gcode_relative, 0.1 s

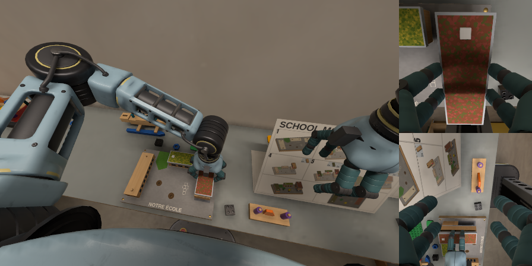R 283 -219 305, 0 0 -100, -100 -2 0, 66, tips 19 -41 131, 19 41 131, -19 41 131, -19 -41 131. L 310 20 107, 0 1 -100, 0 -100 -1, 50, tips 19 33 130, 19 -34 131, -19 -34 131, -19 33 131. Base. Camera 126 12 585, 58 10 -80, 17 -98 0

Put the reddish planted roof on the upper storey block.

T1 G91 G1 X0.0 Y0.0 Z0.0 A0.0 B0.0 C0.0 S66.0
T2 G91 G1 X-0.7 Y2.1 Z-1.5 A0.0 B0.0 C0.0 S35.6
